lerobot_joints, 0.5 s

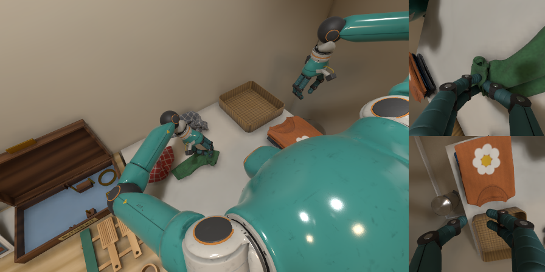R joints 79 108 -62 129 107 -84 -38, 319 -367 1021, -1 -1 -100, 17 98 -1, 33, tips 0 -26 145, 12 24 147, -12 25 146. L joints 62 39 -52 90 -83 85 105, 397 43 847, -37 -43 -82, 53 63 -57, 0, tips 0 18 145, 12 1 146, -12 1 146. Torso joints 474. Base. Camera 1 254 1545, 55 -27 -79, -53 -85 -8
{"right_j1.pos": 78.7, "right_j2.pos": 107.7, "right_j3.pos": -61.8, "right_j4.pos": 129.3, "right_j5.pos": 106.9, "right_j6.pos": -84.2, "right_j7.pos": -38.0, "right_grip.pos": 26, "right_thumb_x.pos": 0.0, "right_thumb_y.pos": -25.8, "right_thumb_z.pos": 145.4, "right_index_x.pos": 11.5, "right_index_y.pos": 24.5, "right_index_z.pos": 146.6, "right_middle_x.pos": -11.5, "right_middle_y.pos": 25.0, "right_middle_z.pos": 146.4, "left_j1.pos": 62.2, "left_j2.pos": 39.3, "left_j3.pos": -52.3, "left_j4.pos": 90.1, "left_j5.pos": -83.1, "left_j6.pos": 84.9, "left_j7.pos": 104.7, "left_grip.pos": 0, "left_thumb_x.pos": 0.0, "left_thumb_y.pos": 17.7, "left_thumb_z.pos": 144.7, "left_index_x.pos": 11.5, "left_index_y.pos": 0.6, "left_index_z.pos": 146.1, "left_middle_x.pos": -11.5, "left_middle_y.pos": 0.5, "left_middle_z.pos": 146.2, "t1.pos": 473.6, "forward.pos": 0.0, "left.pos": 0.0, "turn_left.pos": 0.0}

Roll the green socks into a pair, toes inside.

{"right_j1.pos": 78.7, "right_j2.pos": 107.7, "right_j3.pos": -61.8, "right_j4.pos": 129.3, "right_j5.pos": 106.9, "right_j6.pos": -84.3, "right_j7.pos": -38.0, "right_grip.pos": 27, "right_thumb_x.pos": 0.0, "right_thumb_y.pos": -26.1, "right_thumb_z.pos": 145.4, "right_index_x.pos": 11.5, "right_index_y.pos": 24.6, "right_index_z.pos": 146.3, "right_middle_x.pos": -11.5, "right_middle_y.pos": 25.8, "right_middle_z.pos": 146.4, "left_j1.pos": 60.1, "left_j2.pos": 39.2, "left_j3.pos": -51.2, "left_j4.pos": 85.9, "left_j5.pos": -80.8, "left_j6.pos": 84.4, "left_j7.pos": 99.8, "left_grip.pos": 0, "left_thumb_x.pos": 0.0, "left_thumb_y.pos": 8.5, "left_thumb_z.pos": 140.8, "left_index_x.pos": 11.5, "left_index_y.pos": 7.1, "left_index_z.pos": 142.6, "left_middle_x.pos": -11.5, "left_middle_y.pos": 7.1, "left_middle_z.pos": 142.6, "t1.pos": 473.7, "forward.pos": -0.1, "left.pos": 0.0, "turn_left.pos": 0.0}
